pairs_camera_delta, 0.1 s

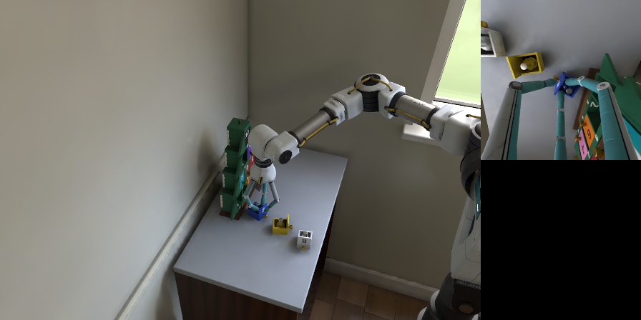R 75 163 1486, 1 77 64, -74 -42 52, 21, tips 0 -17 199, 15 9 199, -14 8 199. Base. Camera 1912, -1 -77 -64

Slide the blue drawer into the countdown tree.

position x=+0 y=+0 z=+0 rotation rx=-0.1 ry=-0.4 rz=-0.4 grip=-6 thumb thumb_x=+0 thumb_y=+5 thumb_z=+0 index index_x=-3 index_y=-2 index_z=+0 middle middle_x=+4 middle_y=-2 middle_z=+0 | base forward=+0 left=+0 turn_left=+0.0
